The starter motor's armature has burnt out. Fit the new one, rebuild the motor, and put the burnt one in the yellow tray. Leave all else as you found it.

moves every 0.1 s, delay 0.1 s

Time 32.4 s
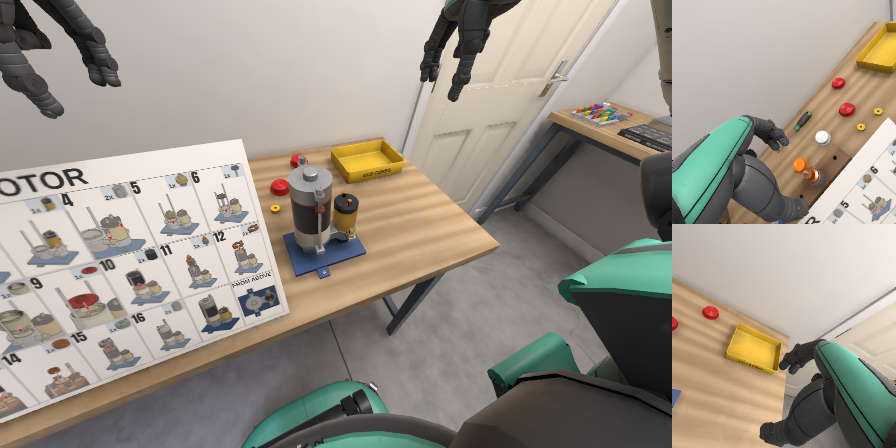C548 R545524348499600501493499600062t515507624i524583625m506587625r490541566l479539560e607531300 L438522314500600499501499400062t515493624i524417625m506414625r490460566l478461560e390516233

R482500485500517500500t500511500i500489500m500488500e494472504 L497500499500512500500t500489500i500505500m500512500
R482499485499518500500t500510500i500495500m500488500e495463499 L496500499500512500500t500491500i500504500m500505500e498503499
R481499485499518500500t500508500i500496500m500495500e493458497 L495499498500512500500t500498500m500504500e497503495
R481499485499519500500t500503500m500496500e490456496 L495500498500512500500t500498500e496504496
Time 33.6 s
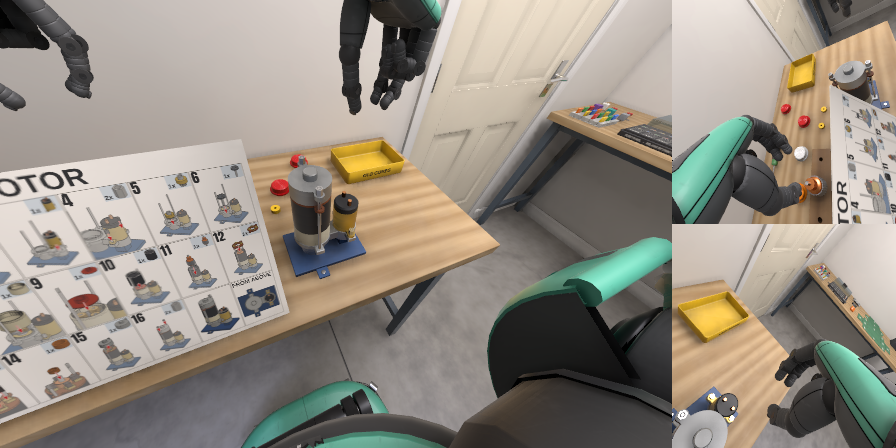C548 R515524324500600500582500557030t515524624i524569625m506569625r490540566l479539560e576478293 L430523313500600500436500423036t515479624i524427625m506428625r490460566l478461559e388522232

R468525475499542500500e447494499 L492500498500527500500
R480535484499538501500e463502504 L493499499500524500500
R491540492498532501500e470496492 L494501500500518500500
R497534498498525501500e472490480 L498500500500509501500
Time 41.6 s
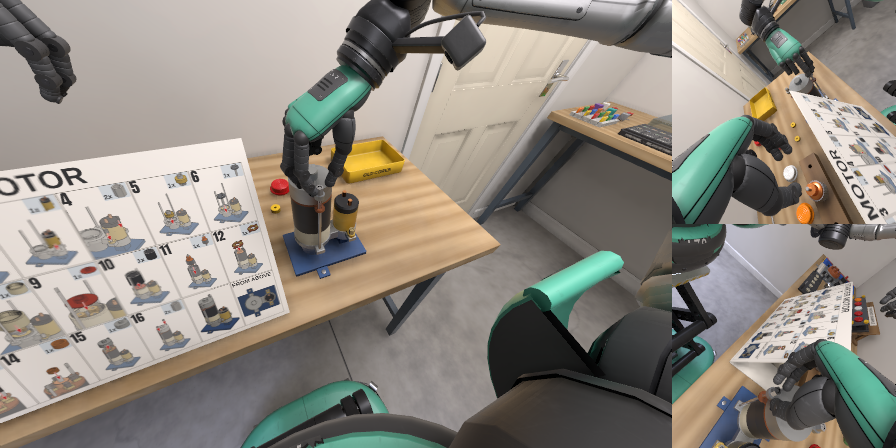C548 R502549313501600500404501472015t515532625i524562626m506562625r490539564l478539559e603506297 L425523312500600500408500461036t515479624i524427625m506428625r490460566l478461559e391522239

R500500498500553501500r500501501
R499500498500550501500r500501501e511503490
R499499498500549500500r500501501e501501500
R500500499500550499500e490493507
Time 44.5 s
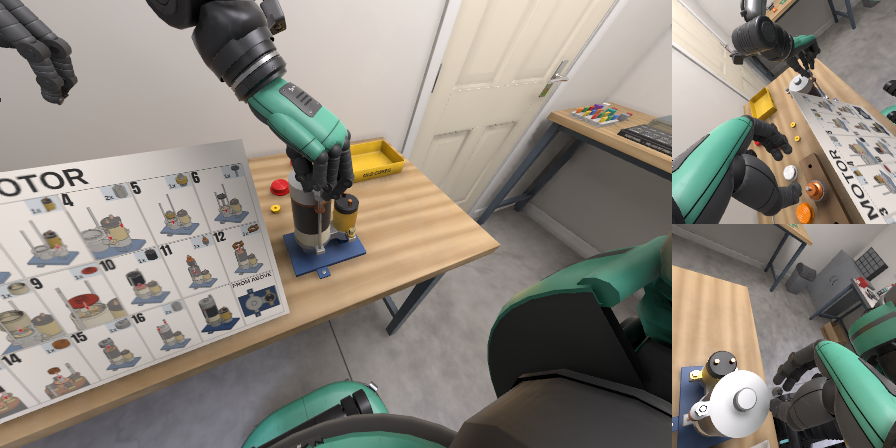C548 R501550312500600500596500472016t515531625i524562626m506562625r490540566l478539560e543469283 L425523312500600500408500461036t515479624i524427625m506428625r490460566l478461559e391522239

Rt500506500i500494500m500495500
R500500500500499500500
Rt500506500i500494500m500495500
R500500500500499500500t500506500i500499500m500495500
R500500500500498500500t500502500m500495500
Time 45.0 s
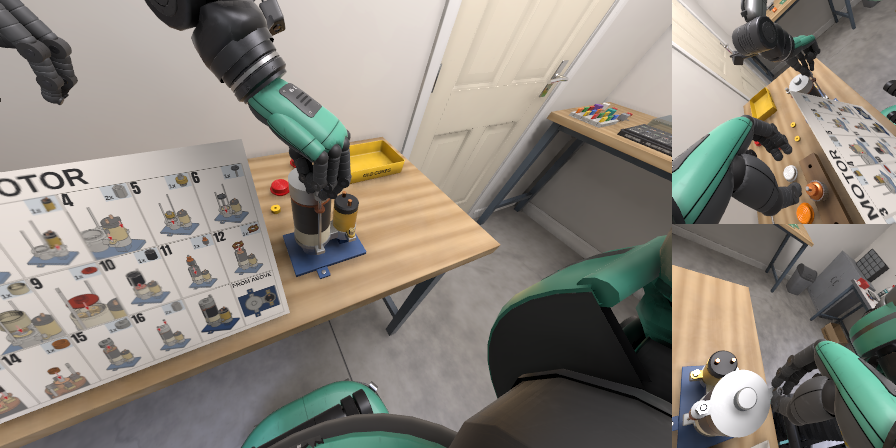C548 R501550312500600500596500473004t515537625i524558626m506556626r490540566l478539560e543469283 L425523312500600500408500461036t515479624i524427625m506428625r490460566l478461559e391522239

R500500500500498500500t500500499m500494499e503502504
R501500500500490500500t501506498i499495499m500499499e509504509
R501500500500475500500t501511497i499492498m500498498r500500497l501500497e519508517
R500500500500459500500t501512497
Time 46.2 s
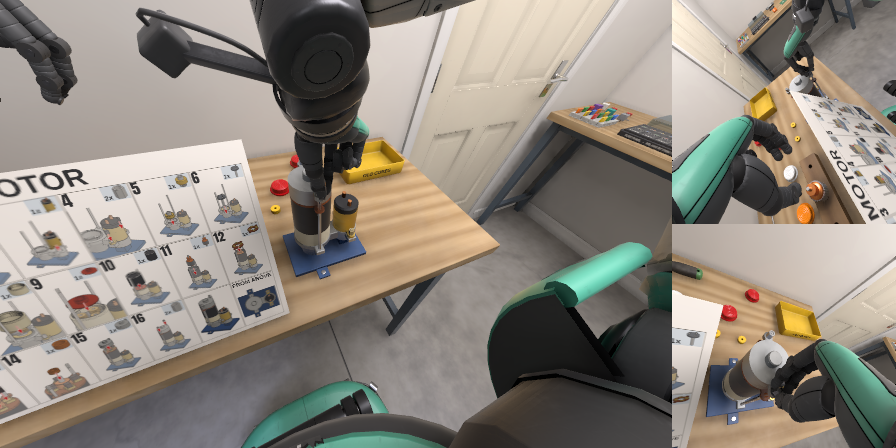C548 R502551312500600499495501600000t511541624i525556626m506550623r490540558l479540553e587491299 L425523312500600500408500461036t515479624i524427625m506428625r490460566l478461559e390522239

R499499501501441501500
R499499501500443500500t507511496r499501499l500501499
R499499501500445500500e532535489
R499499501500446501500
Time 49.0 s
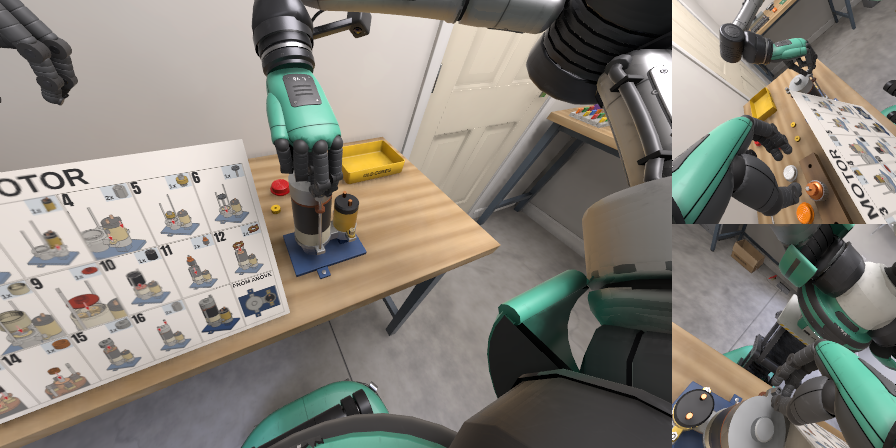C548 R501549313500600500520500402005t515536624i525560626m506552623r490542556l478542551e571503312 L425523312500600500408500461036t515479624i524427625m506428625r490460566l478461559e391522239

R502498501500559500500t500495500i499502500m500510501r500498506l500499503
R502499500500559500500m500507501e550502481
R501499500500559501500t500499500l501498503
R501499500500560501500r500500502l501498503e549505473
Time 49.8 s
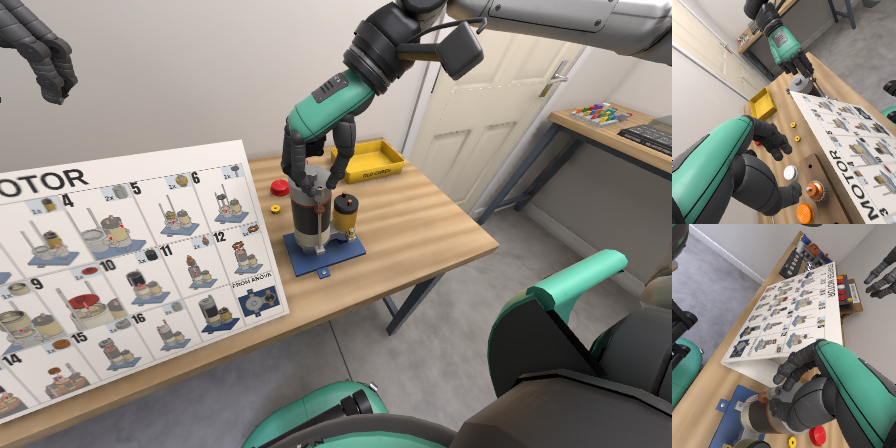C548 R502549313501600500400501491016t515532624i524563626m506562625r490540564l479539558e606507295 L425523312500600500408500461036t515479624i524427625m506428625r490460566l478461559e391522239

R499499498500550501500l500500502e509502490
R499499498500549500500r500500501e501500499
R499500499500550500500e491491505
R499499499500551500500e480480509
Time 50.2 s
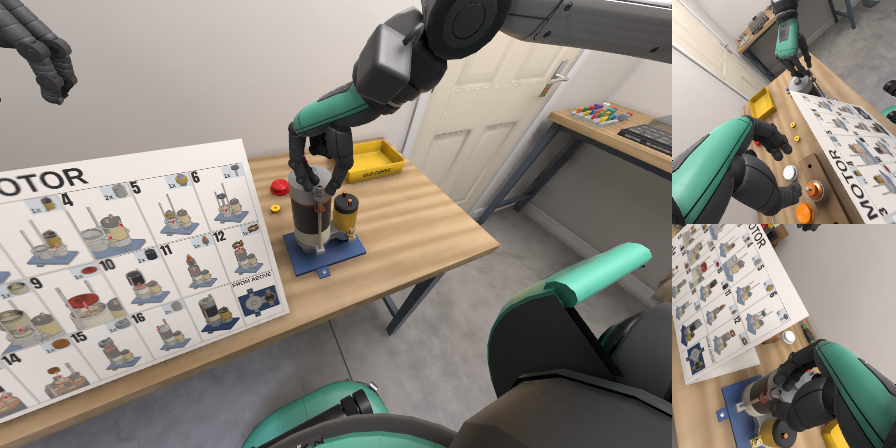C548 R502549312501600500415501552016t515532624i524563626m506562625r490540566l479539560e608508293 L425523312500600500408500461036t515479624i524427625m506428625r490460566l478461559e391522239

R499499498500554500500
R499500498500557499500e455462514
R499500499500558499500
R499500499500559499500
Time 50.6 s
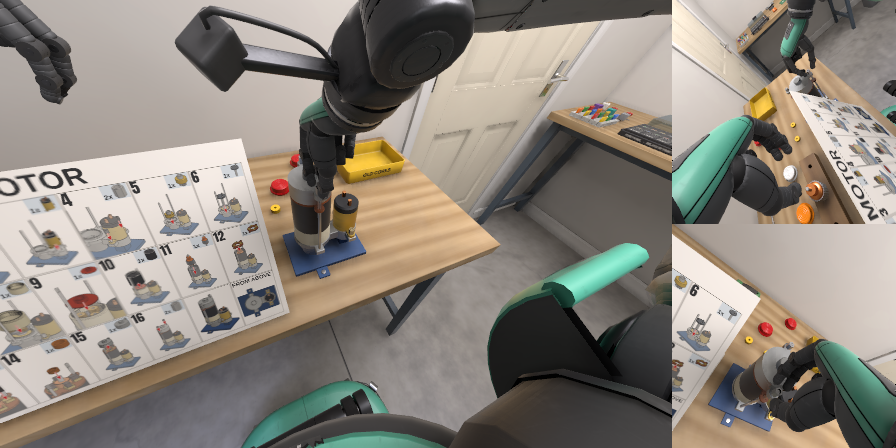C548 R502549312500600500478500597016t515532624i524563626m506562625r490540566l479539560e596496297 L425523312500600500408500461036t515479624i524427625m506428625r490460566l478461559e391522239

R499500499500559499500e439468504
R499500499499558499500e442471497
R500500500499558499500
R500501500499559499500e455487496
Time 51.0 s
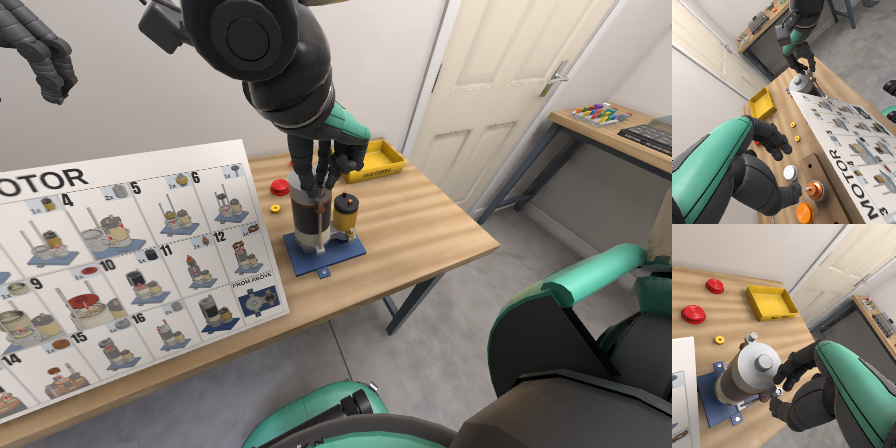C548 R502549312499600500567500574016t515532624i524563626m506562625r490540566l479539560e567481299 L425523312500600500408500461036t515479624i524427625m506428625r490460566l478461559e391522239

R500502500499558499500e459488491
R500501501500557499500e467490491
R499502500499554499500e465480475
R500502499499549499500e457470454
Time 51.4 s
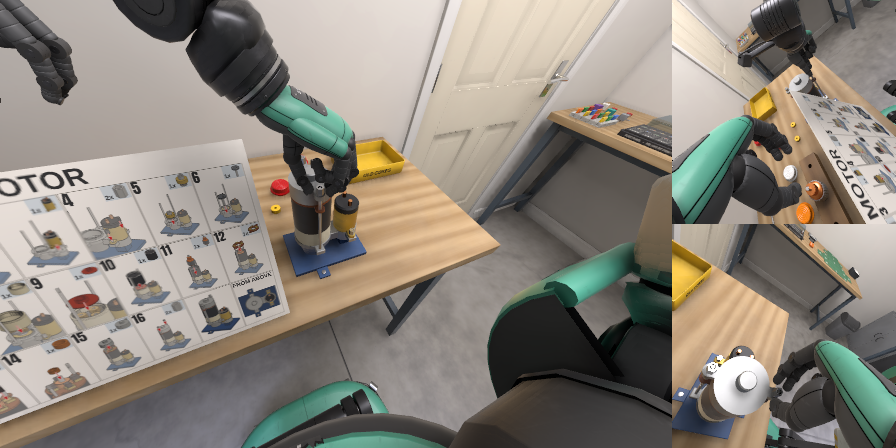C548 R502550312500600499600500501016t515532624i524563626m506562625r490540566l479539560e552475293 L425523312500600500408500461036t515479624i524427625m506428625r490460566l478461559e391522239

R499499500501532500500e467478461
hold
hold
hold
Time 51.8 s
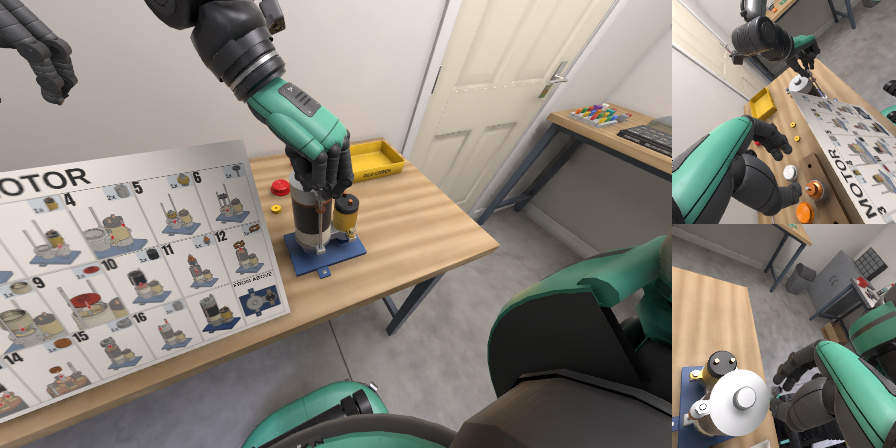C548 R501550313500600500596500472016t515532624i524563626m506562625r490540566l479539560e543469283 L425523312500600500408500461036t515479624i524427625m506428625r490460566l478461559e391522239

hold
hold
Rt500504500i500494499m500496500
hold
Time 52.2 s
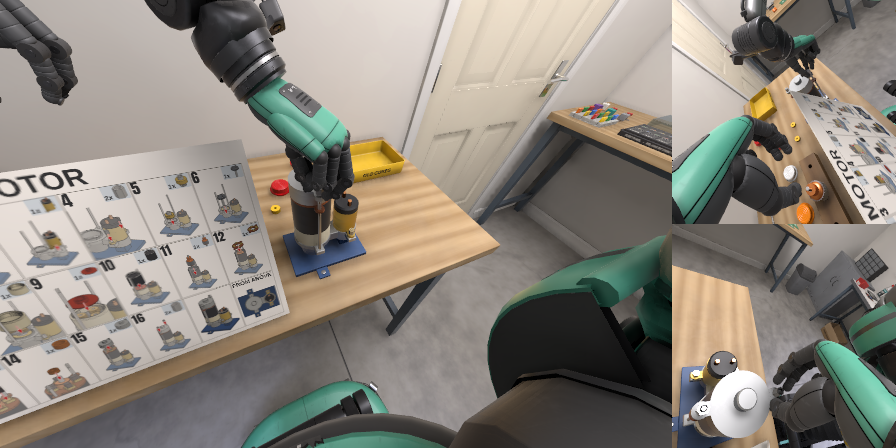C548 R501550312500600500596500473014t515532624i524561625m506561625r490540566l479539560e543470283 L425523312500600500408500461036t515479624i524427625m506428625r490460566l478461559e391522239

R501500500500499500500t500504500i500495500m500496500
Rt500504500i500500501m500496500
R500500500500498500500t500504500i500502500m500496500
R500500500500495500500t500499500m500496500e505502505
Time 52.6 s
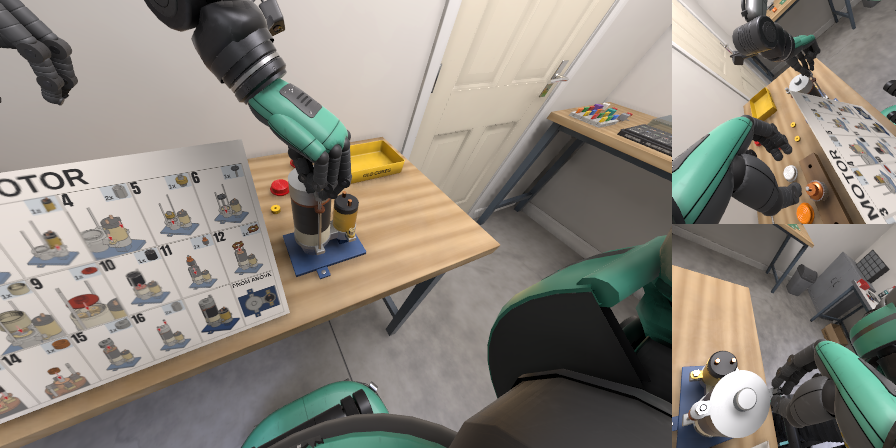C548 R501550312500600500597500474006t515536624i524558626m506556625r490540566l479539560e543469283 L425523312500600500408500461036t515479624i524427625m506428625r490460566l478461559e391522239

R501500499500481500500m500495500e516507515
R501500499500465501500t500503499i500499500m500500499e524508518
R501499500500451501500t500508498i499496499m500499499r500500498l500501498
R501499500500444500500t501512497i499494499m500498498r500500497l501500497e533505510
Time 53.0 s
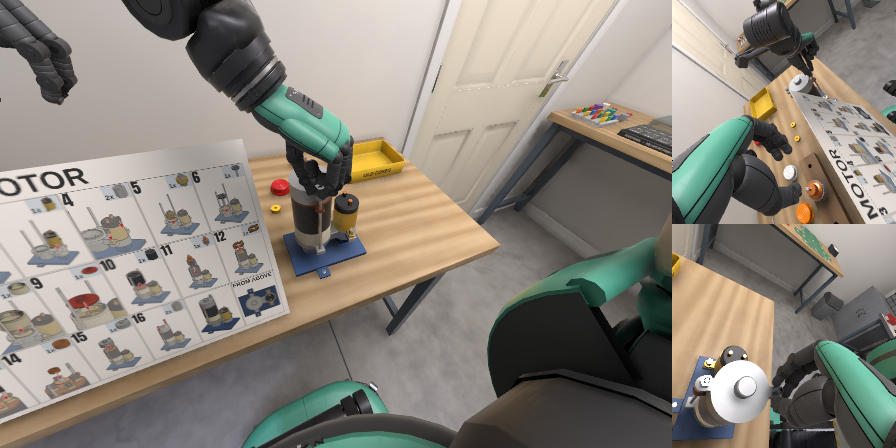C548 R502550312500600499598501520003t515537624i524558625m506553624r490540566l479539559e552472288 L425523312500600500408500461036t515479624i524427625m506428625r490460566l478461559e391522239

R501499499500440500500t501511497r500500497l501500497e542514517
R501499500500440501500i499495498m500497498r500500497l501501497e549521520
R501499501501440501500t500510497i498493498m500496499r500500497l501500497e554527519
R501499500501440501500t499509497r500500497l500500498e559538519
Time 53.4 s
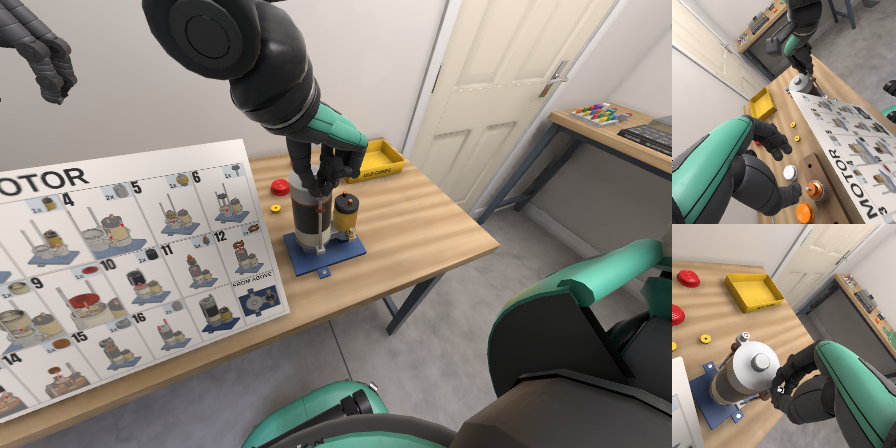C548 R502550312500600499547501588000t516540624i524557625m506552624r490540561l479540555e572480296 L425523312500600500408500461036t515479624i524427625m506428625r490460566l478461559e391522239

R501499501501439501500m500498499r500500497l500500498
R500499502501440500500
R500499501501441500500r500501497l500501498
R500499501500442501500e549547490
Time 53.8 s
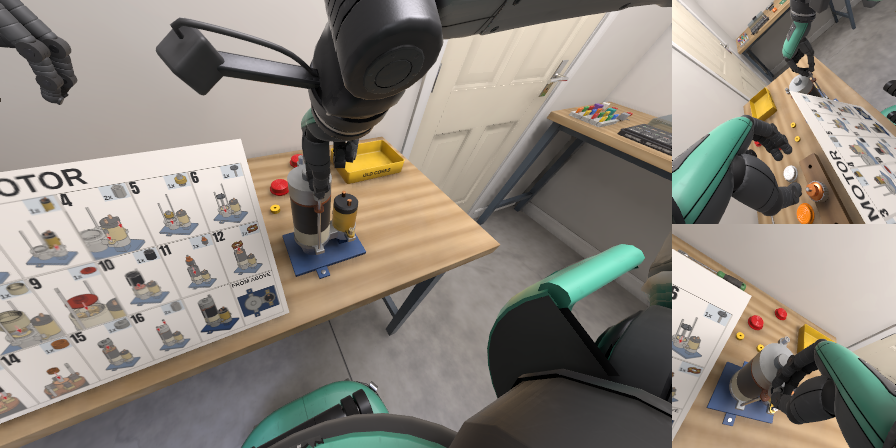C548 R502550312501600500462501592000t517539624i523557626m506551624r490540558l479540553e597499298 L425523312500600500408500461036t515479624i524427625m506428625r490460566l478461559e391522239

R500499502500444501500
R499499502501446501500t498510496r500501499l500501499
R499499502501447500500
R499499502500447500500
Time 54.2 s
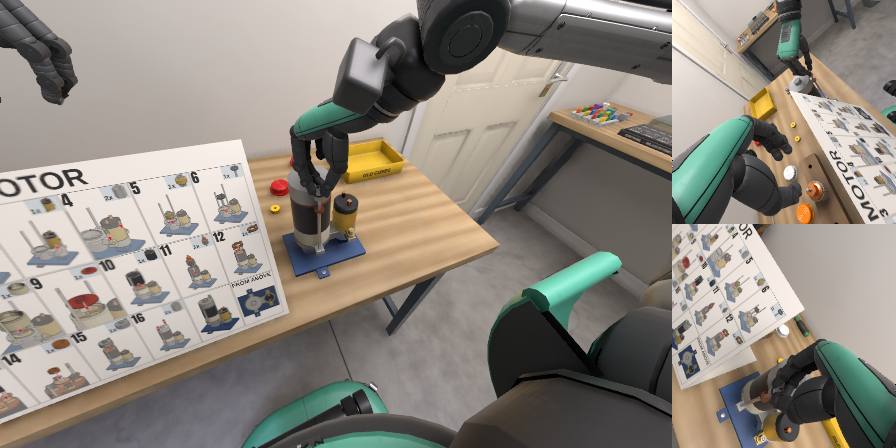C548 R502550313501600500407501537000t516539624i523557626m506551624r490541557l478541551e608513295 L425523312500600500408500461036t515479624i524427625m506428625r490460566l478461559e391522239

R498499502500446500500r499501499e490514515
R498499502500443500500
R498499501499440500500
R497499500499438500500
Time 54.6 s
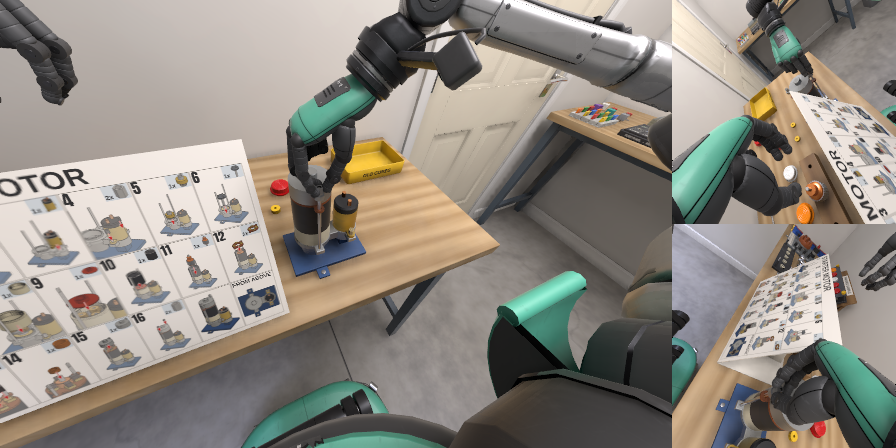C548 R502550313500600501410501457000t516540624i523557626m506551624r490542556l478541551e601517303 L425523312500600500408500461036t515479624i524427625m506428625r490460566l478461559e391522239

R497499500499438500500t497509497r500501500e455496528
R497499499499438500500
R497499498500438499500e446494523
R498500498500438499500e447492517
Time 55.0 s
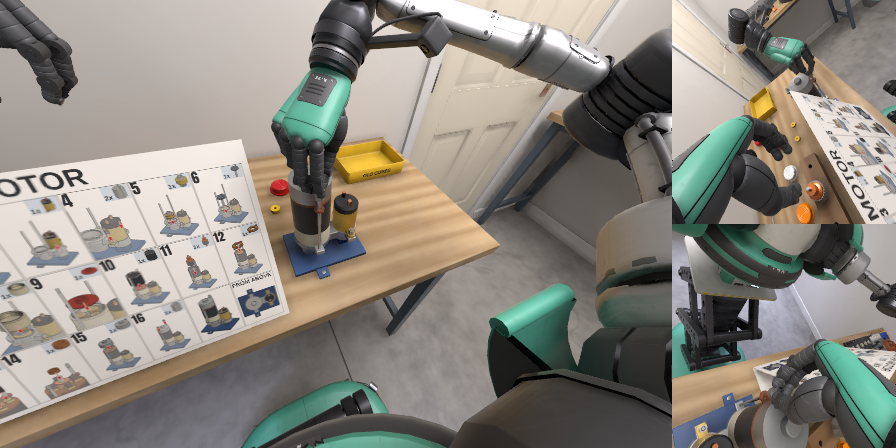C548 R501550313499600501477500403000t516540624i523558626m506552624r490543556l478541551e581516314 L425523312500600500408500461036t515479624i524427625m506428625r490460566l478461559e391522239

R498499497500439499500
R499499497500442499500e457481503
R500499497500448499500e466458492
R500499498501467498500e480462489
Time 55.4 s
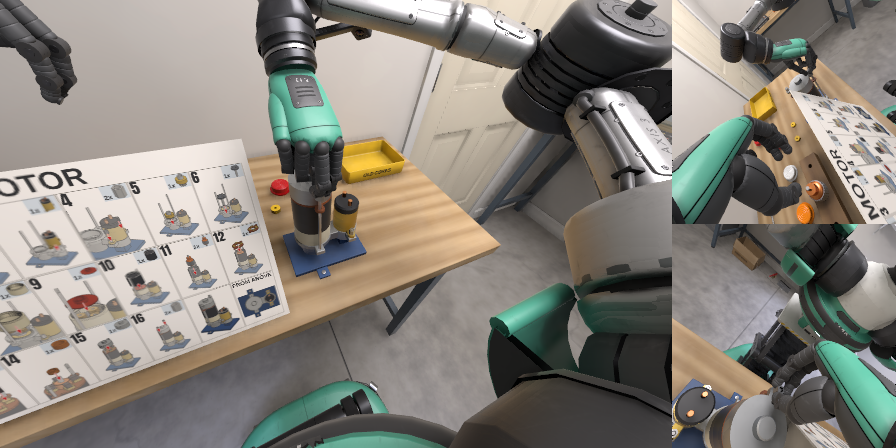C548 R501550313498600499555500417000t516539624i523557626m506552624r490543556l478541551e565507315 L425523312500600500408500461036t515479624i524427625m506428625r490460566l478461559e391522239

hold
Rt497508497i499495498m500499500
R501499499t497510496i499494497
Rt498507497i500496498
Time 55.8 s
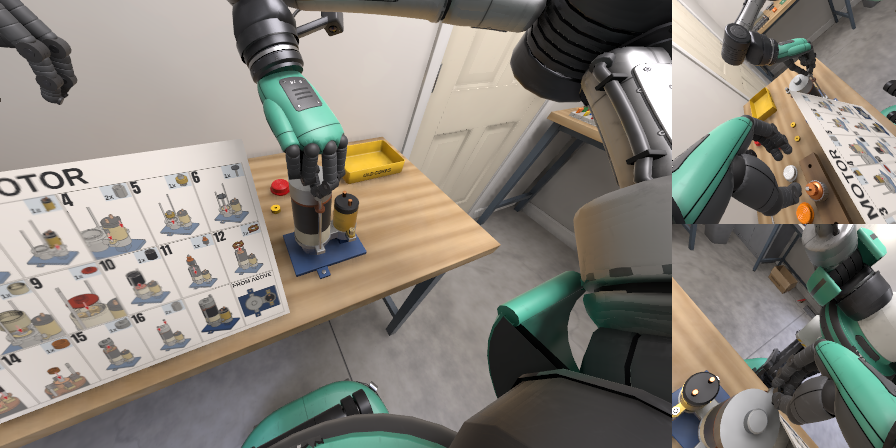C548 R501550313499600500564500423000t515539624i523557625m506552624r490543556l478541551e562503313 L425523312500600500408500461036t515479624i524427625m506428625r490460566l478461559e391522239

Rt500502499i500499500
R501499499500502500500t501500500i500501501m500500499
R501498500500510500500t500499500i499502500m500501499
R501498500500520500500t500499500i499502500m500503500
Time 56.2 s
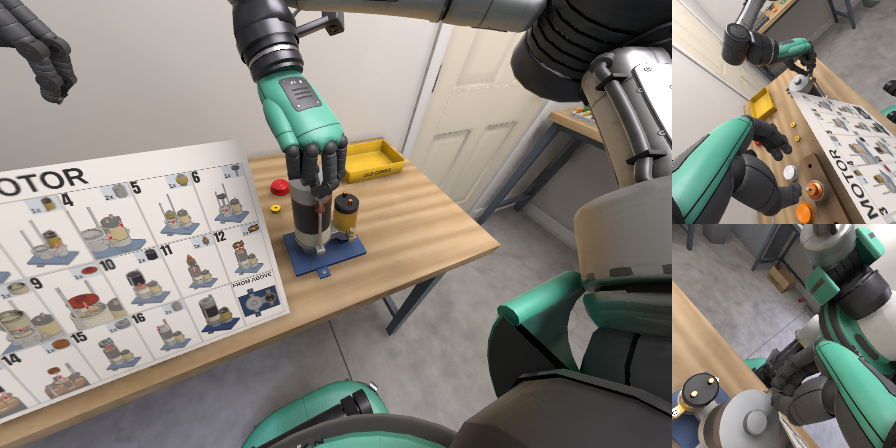C548 R501549313500600500559500420003t516537624i524558626m506552624r490543556l478541551e563503314 L425523312500600500408500461036t515479624i524427625m506428625r490460566l478461559e391522239

R501497500500536500500t500498500i499503500m500503500e522498496
R501497501500550500500t500495500i500505500m500507501r500499501l500499501
R501497501500557500500i500503500m500507501r500500503l500499504e541500490
R501499501500558500500i501501500r500499504l500499503
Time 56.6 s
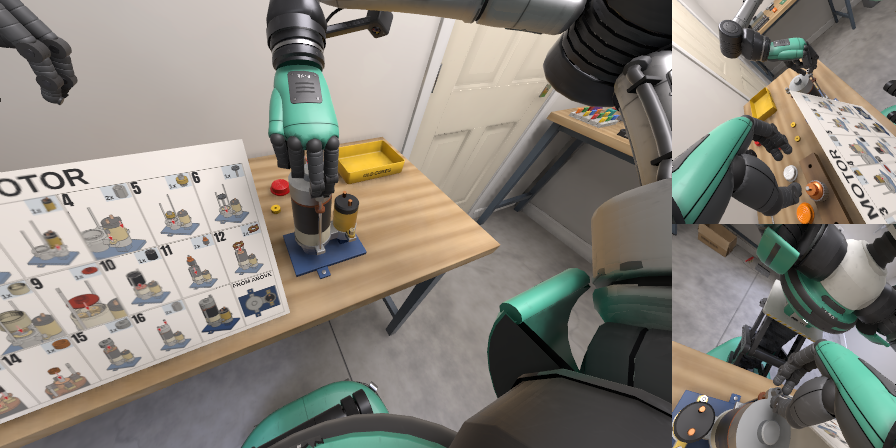C548 R501549313500600501509501400011t515534624i523562626m506558624r490542557l478541552e571503312 L425523312500600500408500461036t515479624i524427625m506428625r490460566l478461559e391522239

R501499500500558500500l501499506e550502481
R501499500500559501500r500497504
R501499499500559501500r500498504l501499504e548504473
R501499499500558501500e543510474
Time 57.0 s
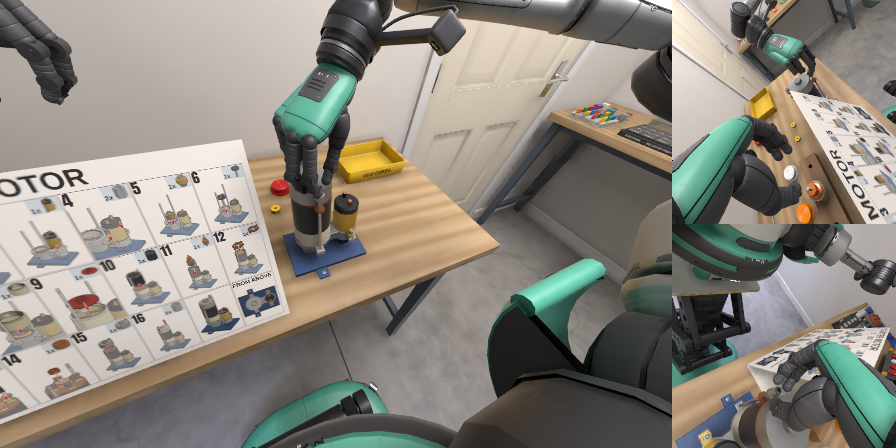C548 R502549313501600500424501435015t515532624i524562626m506561625r490540563l479539559e595504302 L425523312500600500408500461036t515479624i524427625m506428625r490460566l478461559e391522239

R501499499500557501500m500501501r500500502
R500499499500555501500r500500502
R500499498500552500500
R500498498500550500500e510501490
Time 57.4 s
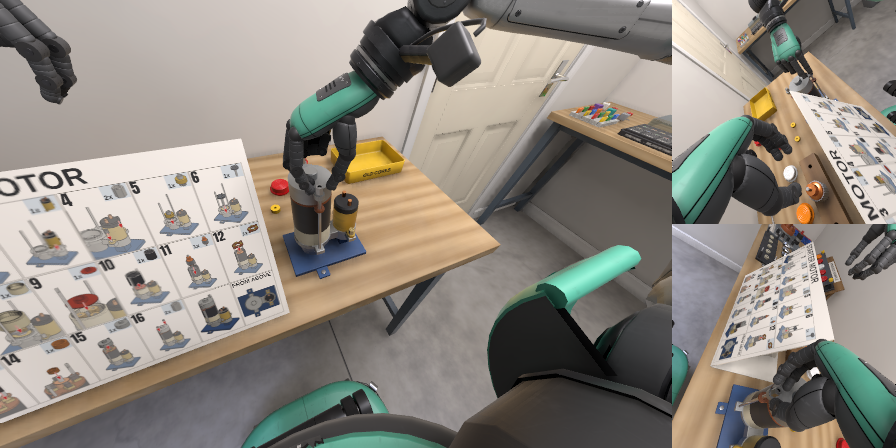C548 R502549313501600500400501510015t515532624i524562626m506562626r490540565l479539559e607507293 L425523312500600500408500461036t515479624i524427625m506428625r490460566l478461559e391522239

R500499499500549500500e500500499
R499500499500550500500e491491505
R499500499500552500500e480479509
R499499499500555500500
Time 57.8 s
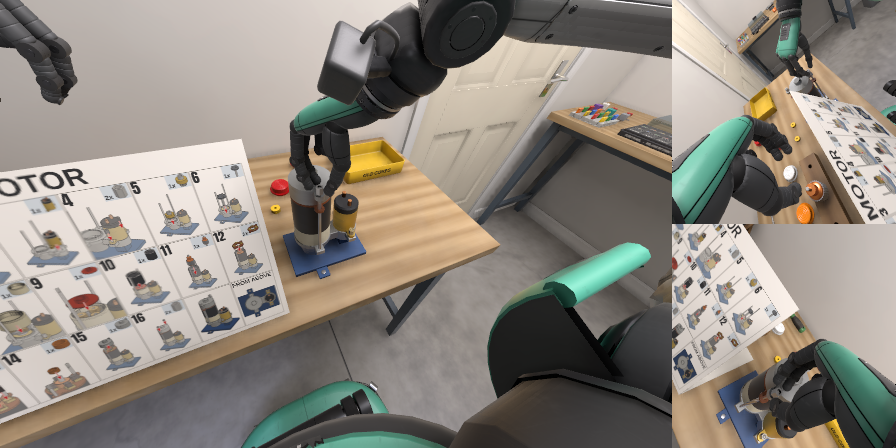C548 R502549312500600500433500574015t515532624i524562626m506562626r490540566l479539559e604504294 L425523312500600500408500461036t515479624i524427625m506428625r490460566l478461559e391522239

R499499499500557499500e455464515
R499500499500558499500
R499501499500558499500
R499500500500559499500e439465502
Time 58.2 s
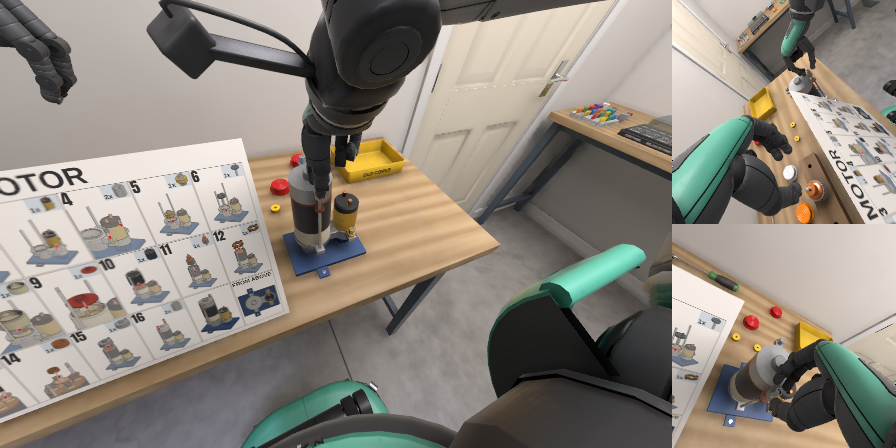C548 R502548312499600500509500600015t515532624i524562626m506562626r490540566l479539559e584489299 L425523312500600500408500461036t515479624i524427625m506428625r490460566l478461559e391522239

R499500500499559498500e441469496
R500500499499559498500
R500500499499558499500e455489498
R500501500499558499500e461487492
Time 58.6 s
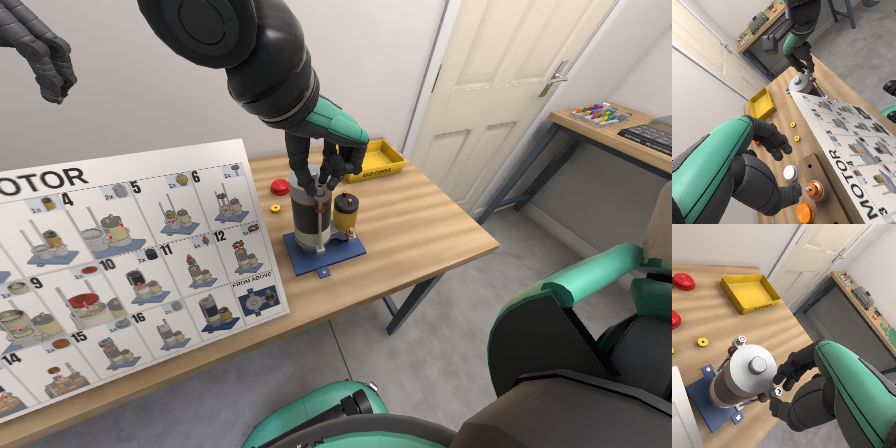C548 R502549312500600500575500567015t515532624i524562626m506562626r490540566l479539559e567481299 L425523312500600500408500461036t515479624i524427625m506428625r490460566l478461559e391522239

R500502501499557499500e467489490
R500502500500553499500e466481476
R500502500500548499500e459471456
R499499500501532500500e467477460
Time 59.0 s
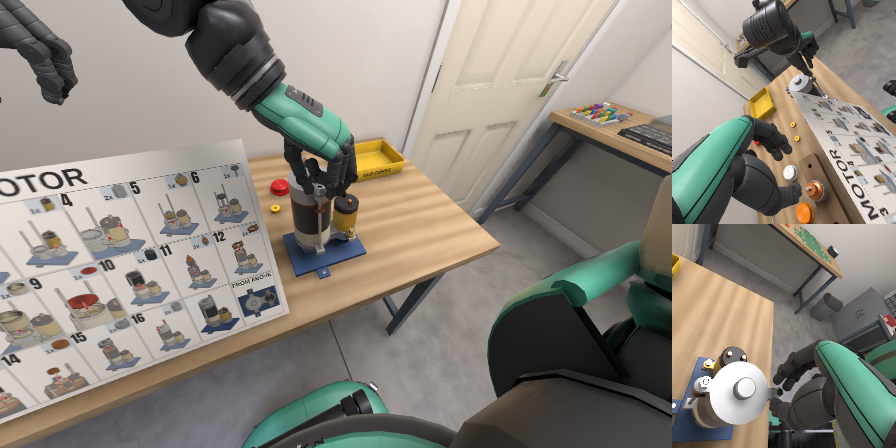C548 R502550312501600499599499484015t515532624i524562626m506562626r490540566l479539559e547472287 L425523312500600500408500461036t515479624i524427625m506428625r490460566l478461559e391522239

R499498500500513501500
hold
hold
R501500500500500500500
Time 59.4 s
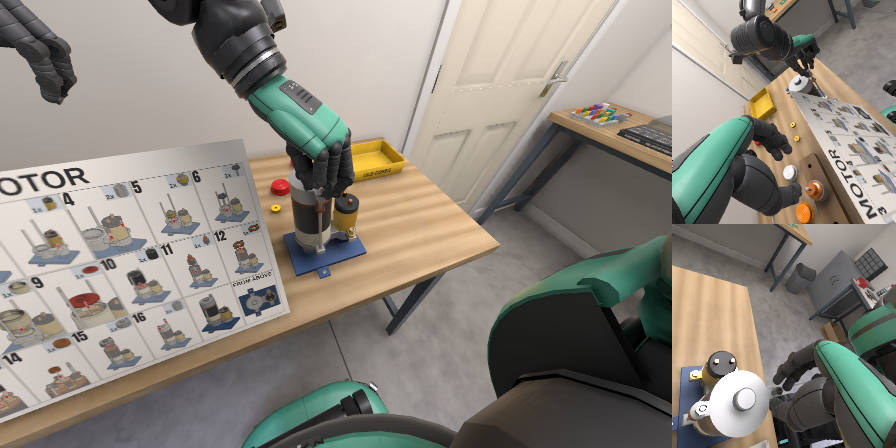C548 R501549312500600500596500472015t515532624i524562626m506562626r490540566l479539559e544469283 L425523312500600500408500461036t515479624i524427625m506428625r490460566l478461559e391522239

hold
Rt500504501i500495500m500495500
R499500499500499500500i500494500m500494500
Rt499505500i500494500m500494500
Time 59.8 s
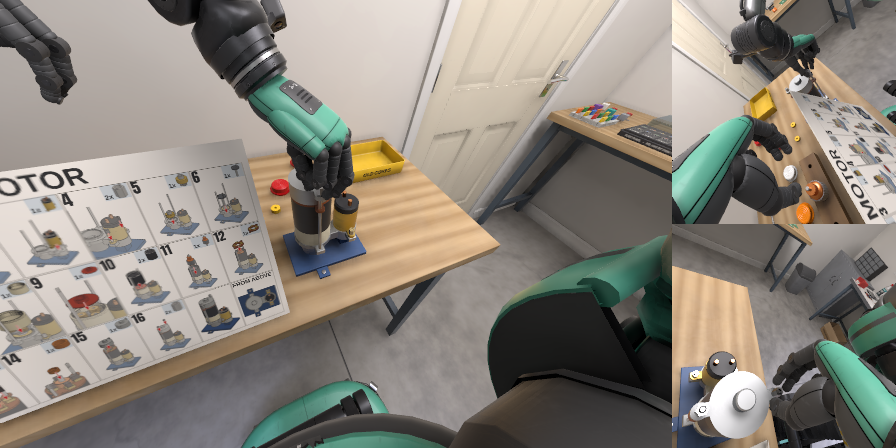C548 R501549312500600500596500473009t516534625i524559626m506559626r490540566l479539559e544469283 L425523312500600500408500461036t515479624i524427625m506428625r490460566l478461559e391522239

R500500501500499500500t499507499i500494499m500494499
R500500500500498500500t500506499i499499499m500494499
R500500500500498500500t501502499i499497499m500499499
R500500499500492500500t501506498i499495499m500497499r500501499l500500499e507502507
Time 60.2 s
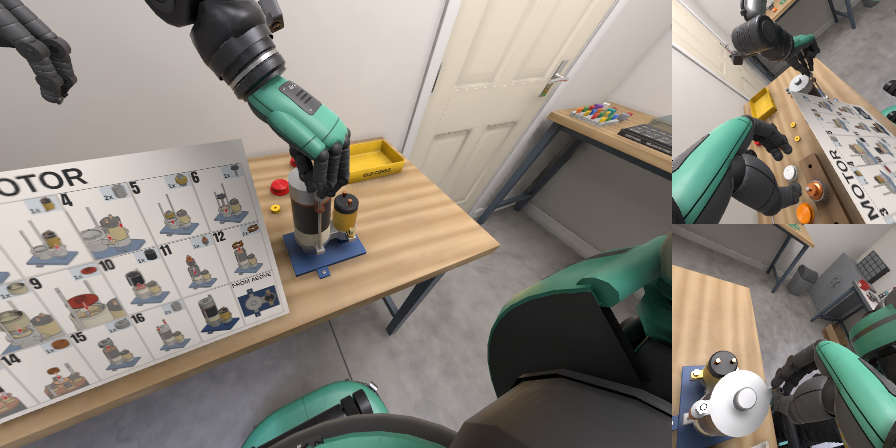C548 R501550312500600500597500475003t515538625i524557626m507554626r490540566l479539559e544469283 L425523312500600500408500461036t515479624i524427625m506428625r490460566l478461559e391522239

R501500499500476500500t501508497i499493498m499497498r500500497l501500497e519508518
R501500499500460501500t501509497m499496498e525507516
R501500499500449501500t501509497r500500497l501501497e529505511
R501499498500442500500t501510496i498495498r500500497l501500497e535506510
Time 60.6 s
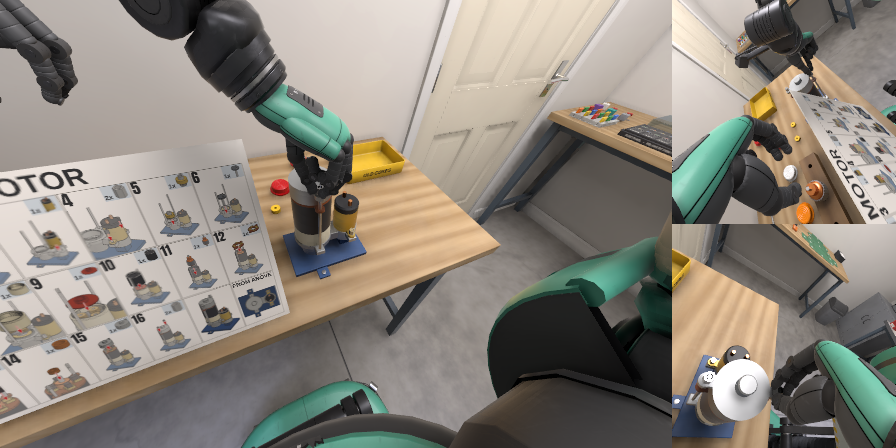C548 R501550312500600499599501515000t516539624i524555625m506553625r490540563l479539557e550472288 L425523312500600500408500461036t515479624i524427625m506428625r490460566l478461559e391522239

R501499499501439500500t500511496l500500498e544514516
R502499499501439500500t500510497i498494498m500497499r500500497l500500498e551524520
R502499500500439501500l500500498
R501499500500440501500t499509497r500501497l500501498e561539516
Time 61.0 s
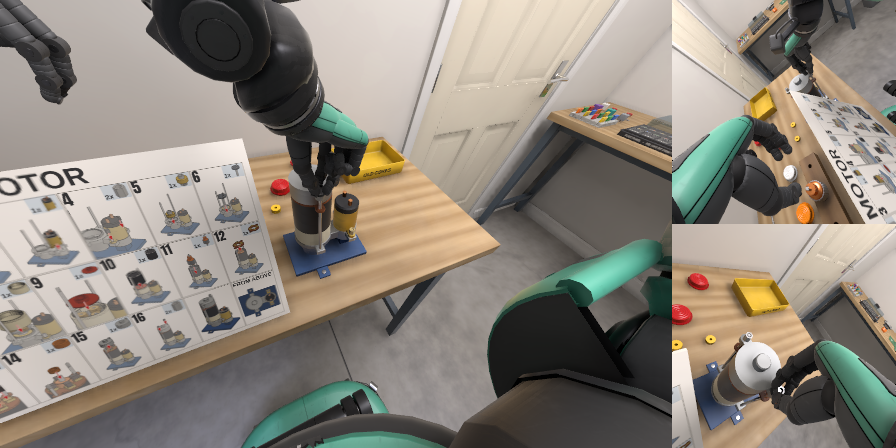C548 R502550312500600499541501591000t516539624i524555625m506553625r490540559l479539553e574480296 L425523312500600500408500461036t515479624i524427625m506428625r490460566l478461559e391522239

R501498500501440501500
R501499501501440501500
R501499501501441500500t499510496m500496498r500501499l500501499
R500498501501442500500e545546491
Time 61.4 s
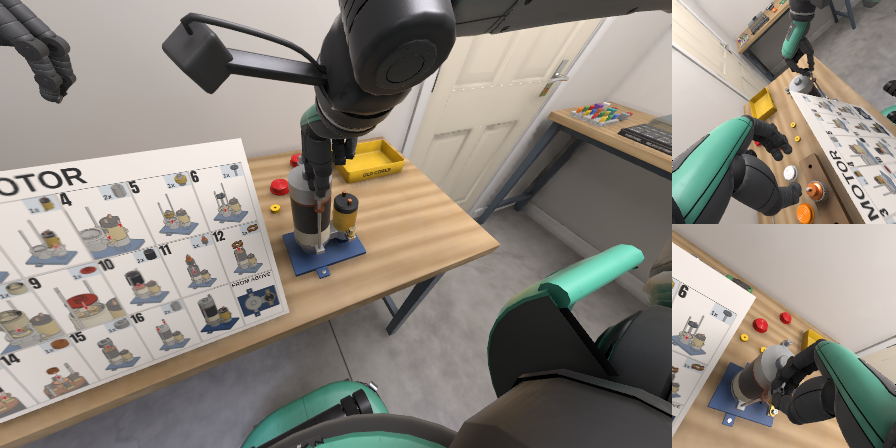C548 R502550312501600500456500590000t515539624i524555626m505553625r490541557l479540552e598500298 L425523312500600500408500461036t515479624i524427625m506428625r490460566l478461559e391522239

R500499502500444501500
R500499502500446501500i499493498r499501499l500501499
R500499502500448501500e510517497
R499498503499448500500e497513508
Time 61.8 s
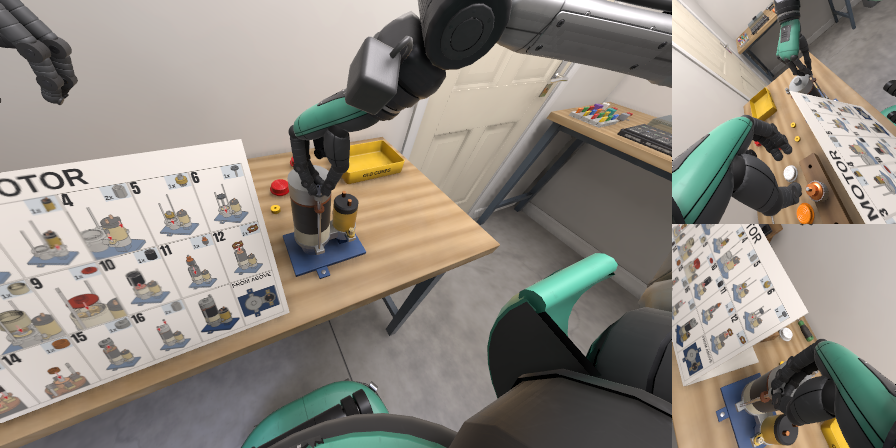C548 R502550312501600501405500531000t515539624i524555626m506552625r490542556l478542551e608513295 L425523312500600500408500461036t515479624i524427625m506428625r490460566l478461559e391522239

R498499503499445500500
R498499502499442500500
R498499502499440501500m500498499r500501500
R497499501499439500500
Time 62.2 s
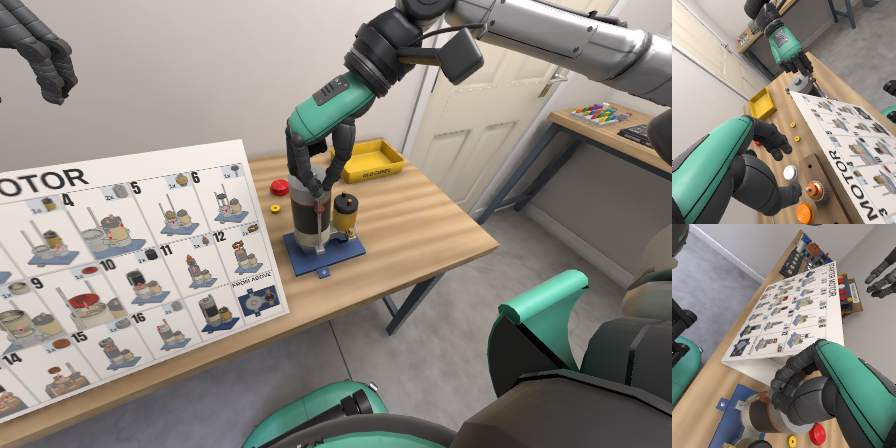C548 R502550313500600502413501451000t515540624i525555626m506552625r490542556l478542551e600516304 L425523312500600500408500461036t515479624i524427625m506428625r490460566l478461559e391522239

R497499500499438500500
R497499499498438500500
R497499499499438499500e446494522
R497499498499438499500e447490515
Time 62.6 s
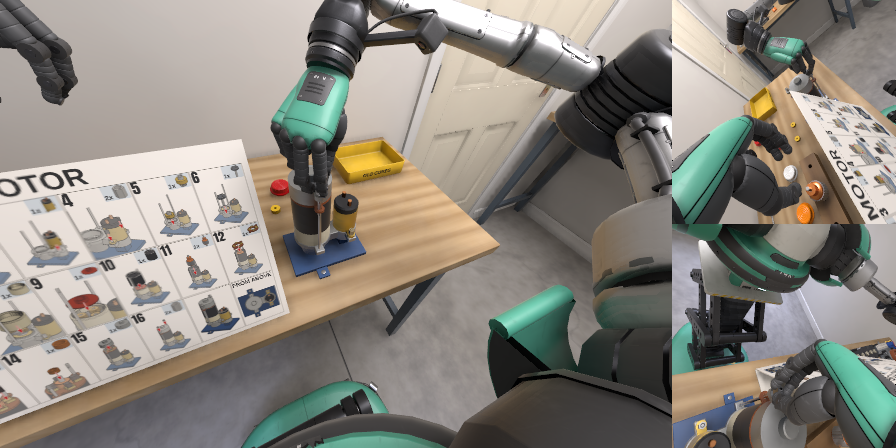C548 R501549313499600501484501401000t515540623i525555626m506552625r490543556l478542551e580516314 L425523312500600500408500461036t515479624i524427625m506428625r490460566l478461559e391522239

R498499497500441499500e453490510
R498499497500444499500e460474500
R499499498500453499500e469457490
R500499498500474498500
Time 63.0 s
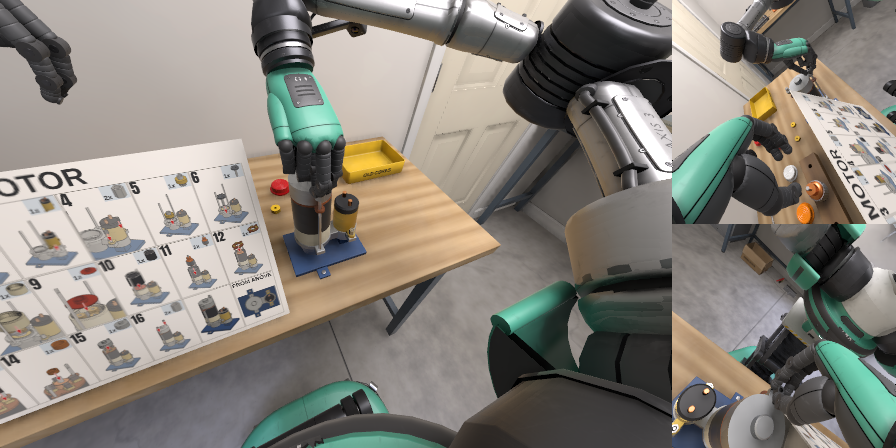C548 R501550313498600500558501419000t515540623i525555626m506552625r490543556l478542551e564506314 L425523312500600500408500461036t515479624i524427625m506428625r490460566l478461559e391522239

Re493489496
R500499499
hold
Rt499506498i499496498m500499499
